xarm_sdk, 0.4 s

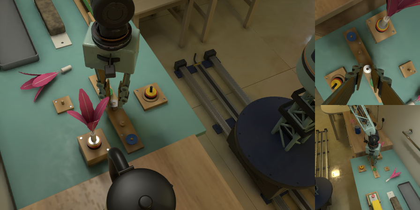R 809 -163 60, 1 0 -100, 82 -58 1, 26. Base. Camera 1017 366 829, -33 -48 -81, -88 46 8
arm.set_servo_cartesian([809.0, -163.0, 60.0, 179.7, -0.2, 54.8])
arm.set_gripper_position(125)
base.move(0.0, 0.0, 0.0)

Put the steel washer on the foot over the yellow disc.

arm.set_servo_cartesian([743.2, -163.1, 95.5, 179.9, -0.1, 54.7])
arm.set_gripper_position(107)
base.move(0.1, 0.2, 0.0)
